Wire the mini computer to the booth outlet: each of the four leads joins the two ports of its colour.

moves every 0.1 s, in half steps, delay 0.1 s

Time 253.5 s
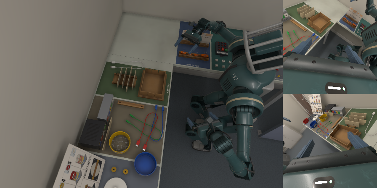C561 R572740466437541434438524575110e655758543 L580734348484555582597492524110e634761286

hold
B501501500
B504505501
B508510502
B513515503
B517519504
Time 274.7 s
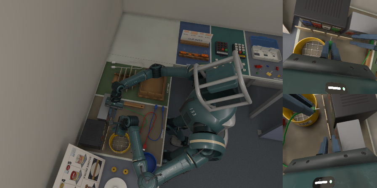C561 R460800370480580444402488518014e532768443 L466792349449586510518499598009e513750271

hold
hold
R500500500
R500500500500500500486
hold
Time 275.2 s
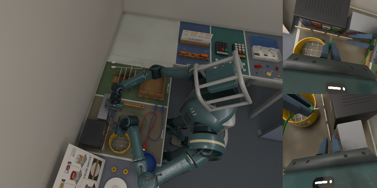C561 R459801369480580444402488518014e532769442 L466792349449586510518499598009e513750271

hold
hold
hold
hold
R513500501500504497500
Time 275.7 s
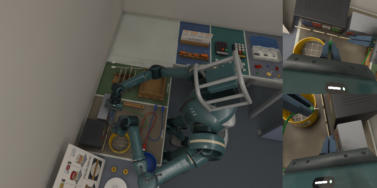C561 R459801369480580444402488518002e532769442 L466792349449586510518499598009e513750271

R526498501498510493500
R537500501498512490500
R544500499498510490500
R548500500498510493500
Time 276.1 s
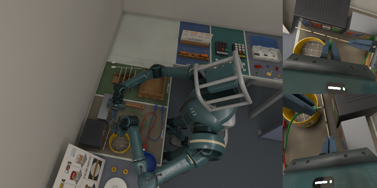C561 R464801369480581444403492523002e533770445 L466792349449586510518499598009e513750271

R548500500498512493500
R538502499497512492500
R527500500498510490500
R514500499
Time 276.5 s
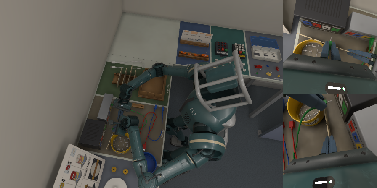C561 R474801369480581445405498532002e538773451 L466792349449586510518499598009e513750271

hold
hold
hold
R511500499500506500500 L487510515
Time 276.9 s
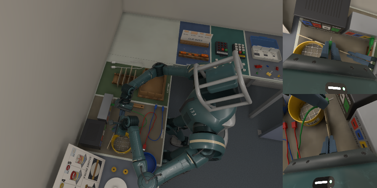C561 R475801369480581445406500534002e538773451 L466792349449586510518499598009e513750271

R518500497500510500500 L476518527500498500500
R514500499 L469516526
R506498500498502499500 L467506513
L475508504
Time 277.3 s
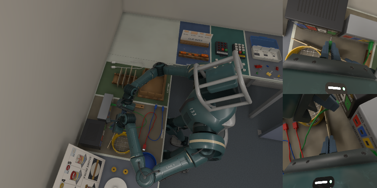C561 R477801369478581446408500538002e539774453 L460795353450586509517499599009e510751277

R500500500 L487514502
L497522500
L498522499
L501516498
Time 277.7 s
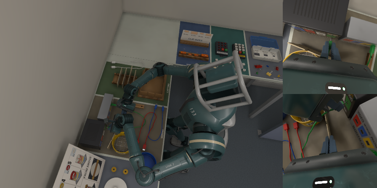C561 R477801369478581445408501538002e539774453 L458798354449586509517499599009e510753278

L500508500
L494502500
L487502502
L479500503
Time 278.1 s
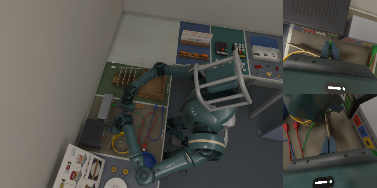C561 R477801369478581446408501538002e539774453 L457800354450586509517499599009e510753278

L475500504
L479498503
hold
hold
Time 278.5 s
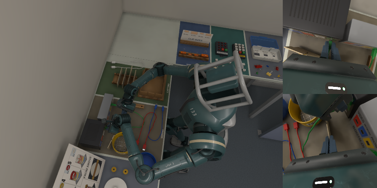C561 R478801369478581446408500538002e539774452 L455800354451587509517499598009e510753280

hold
hold
R497502500
R496504502
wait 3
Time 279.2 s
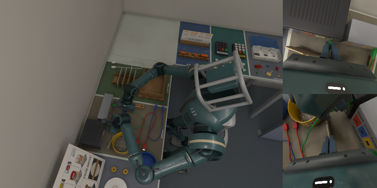C561 R477801369478581445408500538002e539774452 L455800354451587509517500599009e510753280

L473498503
L463498505
L463498505
R497502500500500500500 L473498503
L486498501
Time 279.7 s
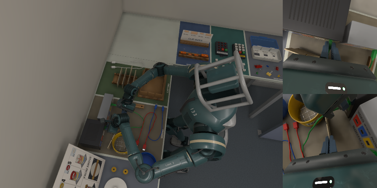C561 R478801369478581446408500538002e539774452 L454800354452587509518500598010e509753281

R497502500 L500498497
L504498498
hold
hold
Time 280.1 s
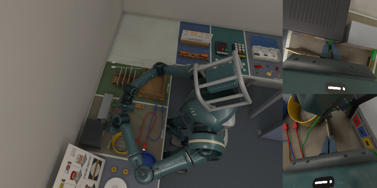C561 R477801369478581445408501538002e539774453 L454800354450586509517499598009e510754280

L503498500500500500510
L503498500500500500508
hold
hold
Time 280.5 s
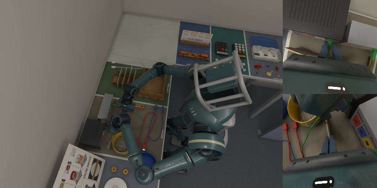C561 R477801369478581446408500538002e539774453 L454800354450586510517499598017e510754279

hold
hold
L514474496
L527448494500498500510
L532420494500490500500e495460493
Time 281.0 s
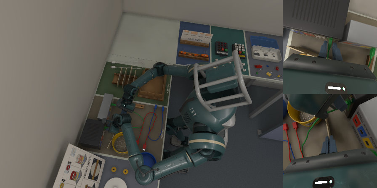C561 R477801369478581446408500538002e539774453 L457794354449586509517499599022e510752278

R499500502500498500500 L531408492498480499500e490452505
R490500502500492500500 L526396491500470497500
R481500507500486500500 L525396493501464498500
R476500506500484500500 L525396493501460498500
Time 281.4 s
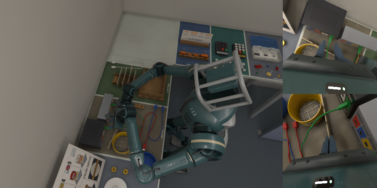C561 R475801369481581444406500533002e538773452 L463774352449586500498499600027e508742280

R479500506500484500500 L532398491500460497500e492420527
R489500504 L549408487500462497500e501398517
R496500502 L566422483501462498500e512394505
L585452479501462498500e520406499
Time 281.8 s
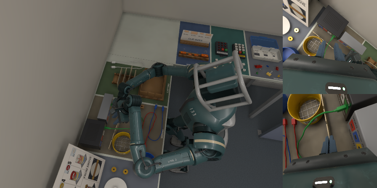C561 R473801370485581443403501526002e536772450 L471757350452587488474499596027e507729284

L598480477501460498500e524416497
L599516478500460497500e523430499
R500500500500498500500 L592544480500460497500e520440507
L573574484501462496500e515454516
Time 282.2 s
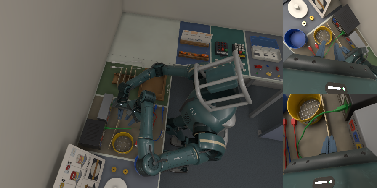C561 R473801370485581443403500526002e536772450 L490755345457587475448499585027e511711283

L552592487501462496500e506470527
L536604489503460497500e491500535
L528606493501460498500
L527608494501462498500
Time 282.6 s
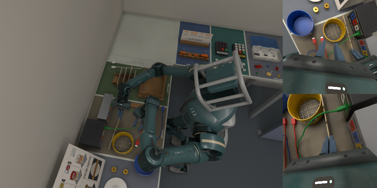C561 R473801370485581443403500525002e536772450 L501776342468588464424499565027e511707290

L524602494501462498500
L521584494501462498500
L517560496501464498500
L510532498501476498500
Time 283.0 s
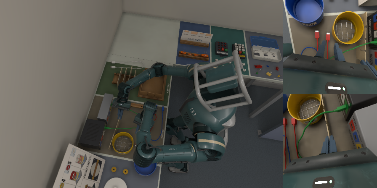C561 R473801370485581443403500525002e536772450 L505794341480588457409500542027e507717296

hold
L500500500
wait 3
L500500500
R501500498
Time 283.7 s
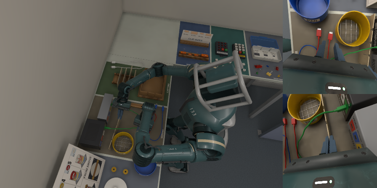C561 R473801370485581443403500525002e536772450 L506795341482588457408500538027e506719296

hold
hold
hold
L495524490
L492546482500498500500
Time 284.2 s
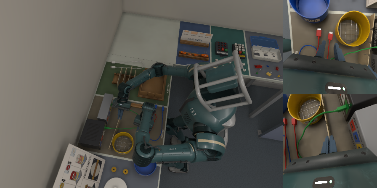C561 R473801370485581443403500525002e536772450 L506797340482588457408500539027e506719295

L490562475
L488560474
L490548478
L495532485e500508494
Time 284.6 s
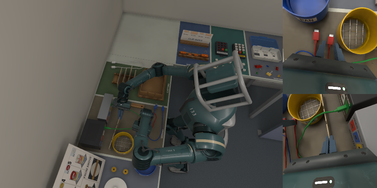C561 R473801370485581443403500525002e536772450 L503809335482588457407500538027e505726293

L498516493e500502500
L498504499500500500500
hold
L500500500500500500472
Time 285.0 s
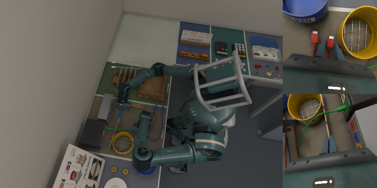C561 R473801370485581443403500525002e536772450 L503811334483588457407500537027e505726293

hold
hold
hold
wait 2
L500486500
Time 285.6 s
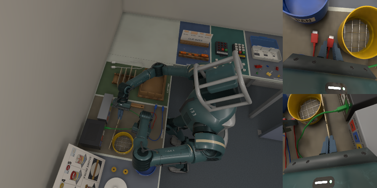C561 R473801370485581443403500525002e536772450 L503811334483588457407500538019e505726293

L502470501
L500454503500512500500
L499446504498526499500
L496440505500536500500
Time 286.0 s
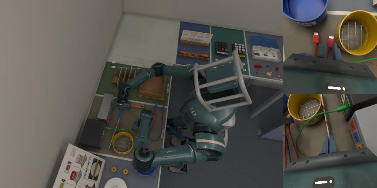C561 R473801370485581443403500525002e536772450 L503804335480588458410500543019e506723291

L495438503500538500500
R497500500500494500500 L486440501500538500500
R496500502500486500500 L473446500500538500500
L459458498500538500500
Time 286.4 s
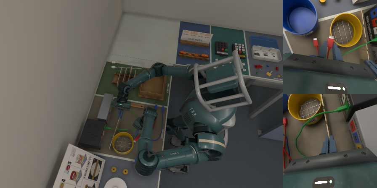C561 R472801370488581443402500521002e536771449 L500790335468589466427500568019e510714285

L449468495500538500500
L442478494500538500500e518488465
L439486494499538502500
L437494493499538502500
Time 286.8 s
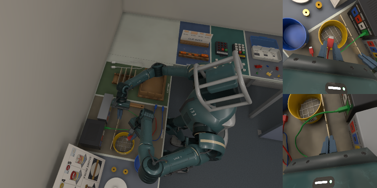C561 R472801370489581443402500519002e536771449 L489785334460589476448500585019e514711277

L437498493500538500500
R500498500500498500500 L439502494500538500500
L439508497502538501500
L442518499502538501500
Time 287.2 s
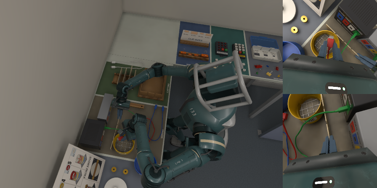C561 R472801370489581442402500519002e535771449 L476786334455589487473500596019e516714271

R498500499 L446526501500538500500
L451534505499538502500e499516492
R500500500 L457536507499540502500
L468532506500540500500
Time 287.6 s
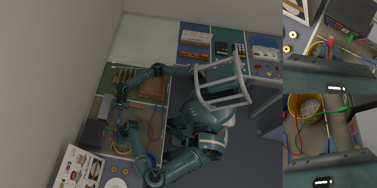C561 R472801370489581442402500519002e535771449 L465792334453588500500500600019e516718268

L479524506500536500500
L489512504502522501500
hold
hold
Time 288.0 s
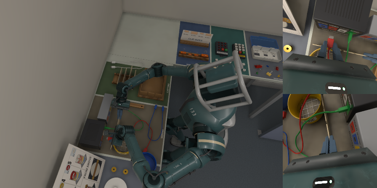C561 R472801370489581442402500519002e535771449 L462795335454588508517500599019e516721266

hold
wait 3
L476500506500502500500
L455502508
L462508507
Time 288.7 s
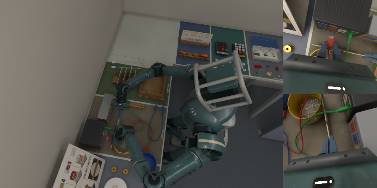C561 R472801370489581443402500519002e535771449 L461795336454588509517499599019e516721267

L483514504
L496522502500500500500
L500524500
L501516498
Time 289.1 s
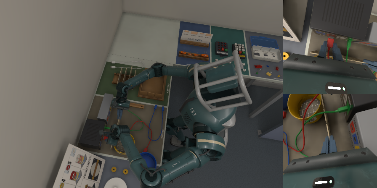C561 R472801370489581442402500519002e535771449 L456799337454588509518499598019e513724270

L500506500
L494500500
L487500502
L479500503
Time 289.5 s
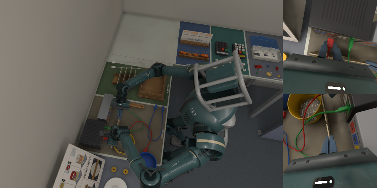C561 R472801370489581442402500519002e535771449 L455800337454588509518499598019e513724270

L475498504
L478498504
hold
hold
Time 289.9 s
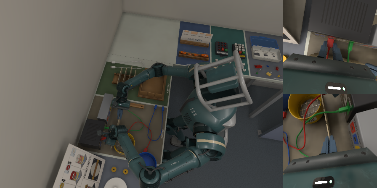C561 R472801370489581442402500519002e535771449 L453800337455589508518499598019e512725272

hold
L479500503e495496512
L472500505
L469500505
L472500505
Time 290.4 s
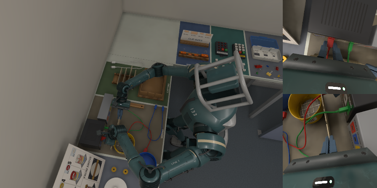C561 R473800370489581442402500519002e535771449 L453800337456590508518500598019e512724273

L487500502
L500500500
L503498500
hold
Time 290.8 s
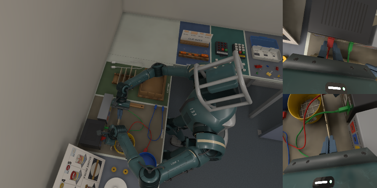C561 R472801370489581442402500519002e535771449 L453800337455589508517500598019e512724272

L502498501
hold
L502498501500500500510
L503498500500500500508
hold
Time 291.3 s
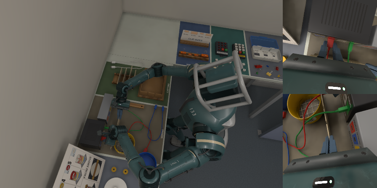C561 R472801370489581442402500519002e535771449 L453800337454589509517499598024e512724272

hold
hold
hold
L508484499
L518464497500504500503
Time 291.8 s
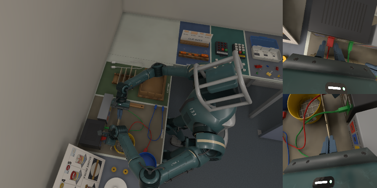C561 R472801370489581442402500519002e535771449 L453800337454588509517499598027e513723271

L531448501502516501500
L540448506503528503500
L551462521504534501500
L559476536504536501500e516488482
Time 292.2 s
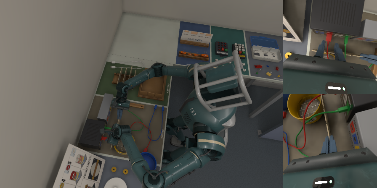C561 R472801370489581442402500519002e535771449 L460790338455588516531498595030e518720264

L562486544504538501500e512490486
L564492546503538503500e507496492
L562494547503538503500e504502493
L564496548504538501500e501500498
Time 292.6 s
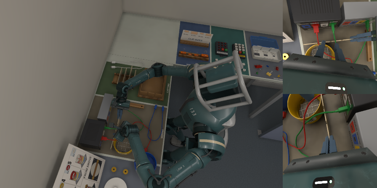C561 R472801370489581442402500519002e535771449 L472787345459587528552497585030e519718262

L564500546504538501500e500502500
L565502544506538502500e500500500
L565506544506538502500
L565506547503538503500
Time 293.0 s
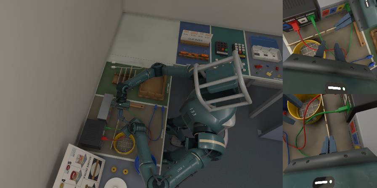C561 R472801370489581442402500519002e535771449 L487787356468584543575495566030e519719262

L565510547503538503500
L565512547504536501500
L565512544506536502500
L565512544506538502500
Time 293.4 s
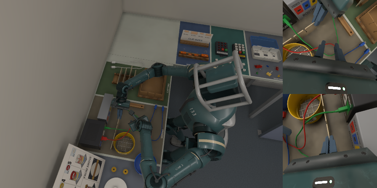C561 R472801370489581442402500519002e535771449 L500789365479583552590495543030e516721266

L564516543504538501500e482504529
L565516544503538503500e480502535
L565516544503538503500e478504540
L565514544504538501500e478508540
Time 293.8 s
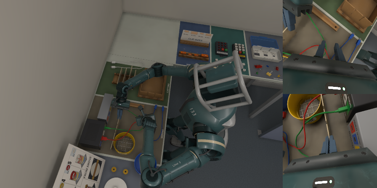C561 R472801370489581442402500519002e535771449 L512792373491581558598496520030e513721271

L565514541506536502500e480508544
L563514540505536504500
L553512533503538503500
L537508525504536501500
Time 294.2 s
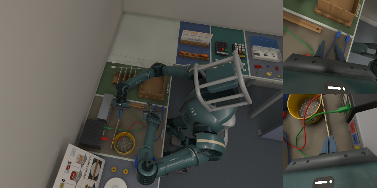C561 R472801370489581442402500519002e535771449 L527795383507579561600498490030e508723282

L519504512504522501500
hold
hold
L500500500
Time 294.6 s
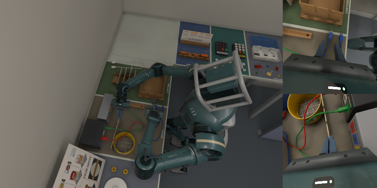C561 R472801370489581442402500519002e535771449 L531796385515578561597499477030e508723284

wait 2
L504522520500506500500
L508542539500510500500
L513556552497512500500
L513556549499510502500e484534566
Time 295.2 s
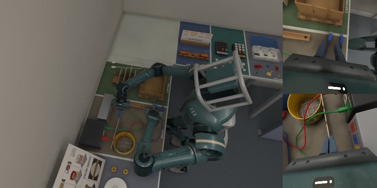C561 R472801370489581442402500519002e535771449 L532801390518578560596499473030e505729293

L511548539500508500500
L507532525
L502514513
hold
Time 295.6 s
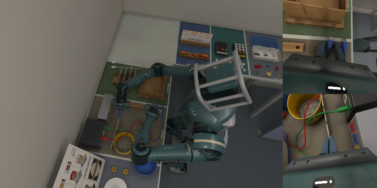C561 R472801370489581442402500519002e535771449 L534810397521578559595499468030e504734301

hold
L500500500500498500470
hold
L501500498500500500500
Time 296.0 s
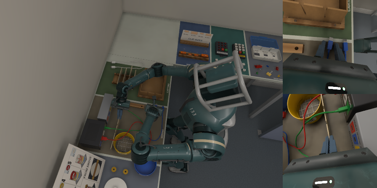C561 R472801370489581442402500519002e535771449 L534810398520578559595499469020e504734301

hold
hold
hold
L494482495
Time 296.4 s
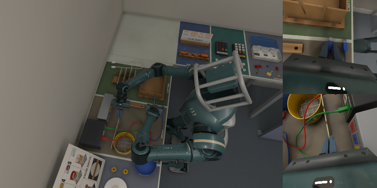C561 R472801370489581442402500519002e535771449 L534810397520578559595499469014e504734301

L489462488500498500500
L483438480500486500500
L477428472500474500500e513448452
L468424464500466500500e518448441
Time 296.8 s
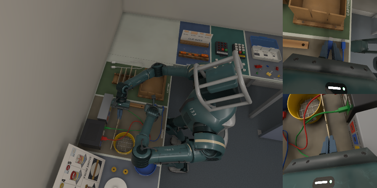C561 R472801370489581442402500519002e535771449 L531799393514578561598499478014e505726294

L462432456500464500500e523458438
L458444445500462500500e526472425
L453456435500462500500e532478421
L452468428500462500500e536488420
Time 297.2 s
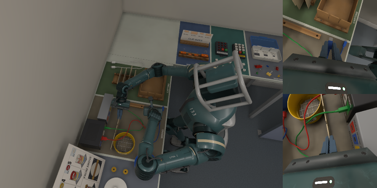C561 R472801370489581442402500519002e535771449 L522787382498578563600499505014e511719278

L449476425500462500500e540494421
L447480424500462500500e545496422
L447482424498462499500
L444486424498462499500
